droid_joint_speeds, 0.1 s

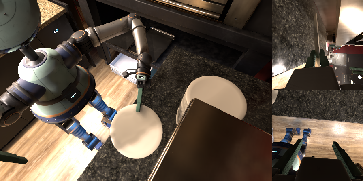R joints -14 143 42 77 140 -112 24, 363 -304 354, 0 0 -100, 0 -100 0, 80. L joints 95 63 -93 112 -42 22 -138, 495 83 183, 41 -88 -26, 11 -23 97, 11. Torso joints 356. Camera 659 -114 775, -32 39 -86, 83 55 -6

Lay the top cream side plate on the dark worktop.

[-0.01, 0.06, 0.02, -0.17, 0.02, -0.10, -0.06, 0.00, -0.38, -0.44, -0.08, -0.33, 0.39, -0.11, -0.77, 0.99, -0.038]
